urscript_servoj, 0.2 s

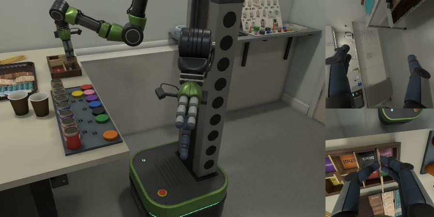R joints 19 7 107 -31 -105 -121, 451 -383 836, -8 17 -98, 0 99 17, 0, tips 0 -7 144, 12 7 146, -12 7 145. L joints 58 -9 134 0 -102 0, 323 599 952, 48 75 -45, -25 -38 -89, 126, tips 0 75 145, 12 -74 147, -12 -74 147. Torso joints 588. Base. Camera 573 1020 1306, -36 -79 -50, -91 41 3
servoj([0.3237, 0.1172, 1.8760, -0.5406, -1.8345, -2.1134]) # right
rq_move(255) # right
set_thumb([0.000, -0.007, 0.144]) # right
set_index([0.012, 0.007, 0.146]) # right
set_middle([-0.012, 0.007, 0.145]) # right
servoj([1.0061, -0.1572, 2.3332, 0.0038, -1.7749, -0.0061]) # left
rq_move(0) # left
set_thumb([0.000, 0.075, 0.145]) # left
set_index([0.012, -0.074, 0.147]) # left
set_middle([-0.012, -0.074, 0.147]) # left
set_torso([0.588])
set_base([0.000, 0.000, 0.0000])

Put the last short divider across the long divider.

servoj([0.3242, 0.1147, 1.8721, -0.5396, -1.8266, -2.1104]) # right
set_thumb([0.000, 0.022, 0.125]) # right
set_index([0.012, -0.018, 0.131]) # right
set_middle([-0.012, -0.018, 0.131]) # right
